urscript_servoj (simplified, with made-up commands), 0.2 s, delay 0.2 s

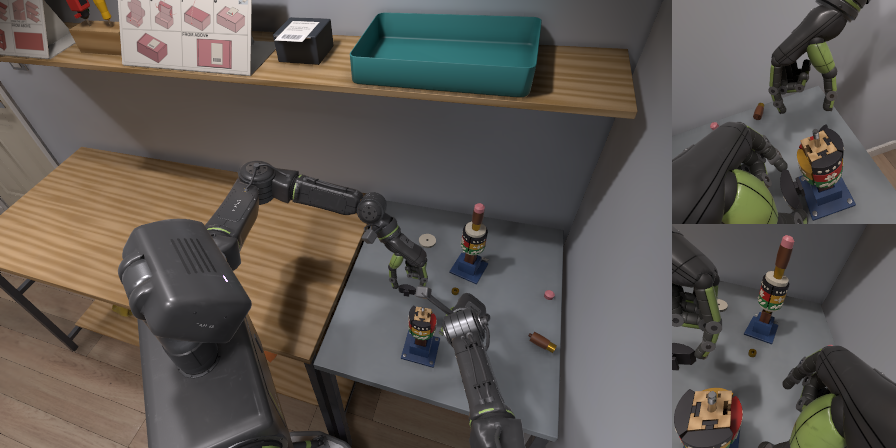R joints 87 21 -102 89 66 -40 61, 531 60 953, -13 28 -95, 90 44 1, 40, tips 15 9 124, 15 85 126, 6 43 74, -10 40 66, -21 39 59. L joints 81 60 -93 99 108 -43 -4, 480 186 962, -23 -29 -93, -79 62 0, 28, tips 15 -17 124, 15 -75 125, 6 -43 73, -10 -40 65, -22 -39 58. Torso joints 464. Base. Camera 160 -393 1889, 18 67 -72, 92 -37 -11
right: servoj([1.5172, 0.3614, -1.7780, 1.5525, 1.1474, -0.6971, 1.0616])
right: rq_move(149)
right: set_thumb([0.015, 0.009, 0.124])
right: set_index([0.015, 0.085, 0.126])
right: set_middle([0.006, 0.043, 0.074])
right: set_ring([-0.010, 0.040, 0.066])
right: set_little([-0.021, 0.039, 0.059])
left: servoj([1.4120, 1.0487, -1.6221, 1.7256, 1.8839, -0.7586, -0.0639])
left: rq_move(182)
left: set_thumb([0.015, -0.017, 0.124])
left: set_index([0.015, -0.075, 0.125])
left: set_middle([0.006, -0.043, 0.073])
left: set_ring([-0.010, -0.040, 0.065])
left: set_little([-0.022, -0.039, 0.058])
set_torso([0.464])
set_base([0.000, 0.000, 0.0000])

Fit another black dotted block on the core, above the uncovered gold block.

right: servoj([1.4056, 0.3441, -1.7347, 1.2781, 1.6652, -0.6505, 0.0345])
right: rq_move(148)
left: servoj([1.4560, 0.9420, -1.6278, 1.7189, 1.7886, -0.7397, 0.1235])
left: rq_move(189)
left: set_thumb([0.015, -0.018, 0.124])
left: set_index([0.015, -0.074, 0.125])
left: set_little([-0.021, -0.039, 0.058])
set_base([0.000, 0.000, -0.0006])
